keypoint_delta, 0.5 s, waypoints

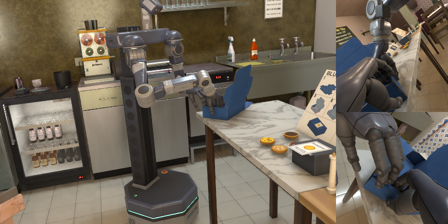R 210 478 1575, 0 100 -1, 59 1 81, 6, tips 15 39 124, 21 60 125, 4 60 124, -12 60 121, -27 59 109. L 148 451 1625, 32 84 -45, -48 55 68, 53, tips 15 -14 124, 21 -80 125, 4 -83 125, -13 -81 122, -28 -83 110. Base. Camera 1335, -2 28 96, 100 8 0

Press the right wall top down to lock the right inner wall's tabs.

R501501500497499498502499505t500498500i500501500m500501500r500501500l500502500 L504514494501497501488518518t500500500i500500500m501514501r500500500l500501500 B500500500
